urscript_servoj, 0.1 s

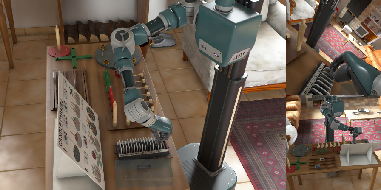R joints 76 10 -103 76 121 -77 -102, 401 95 71, -6 1 -100, -94 34 6, 0, tips 14 39 124, 24 54 125, 6 52 125, -11 43 56, -22 42 51. Torso joints 707. Base. Camera 1134 878 1155, -48 -61 -63, -81 59 5
servoj([1.3333, 0.1734, -1.8022, 1.3307, 2.1196, -1.3470, -1.7840])
rq_move(255)
set_thumb([0.014, 0.039, 0.124])
set_index([0.024, 0.054, 0.125])
set_middle([0.006, 0.052, 0.125])
set_ring([-0.011, 0.043, 0.056])
set_little([-0.022, 0.042, 0.051])
set_torso([0.707])
set_base([0.000, 0.000, 0.0000])

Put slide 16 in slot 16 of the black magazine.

servoj([1.3309, 0.1725, -1.8026, 1.3287, 2.1178, -1.3458, -1.7851])
set_thumb([0.015, 0.039, 0.124])
set_index([0.024, 0.053, 0.125])
set_middle([0.006, 0.051, 0.125])
set_ring([-0.011, 0.044, 0.055])
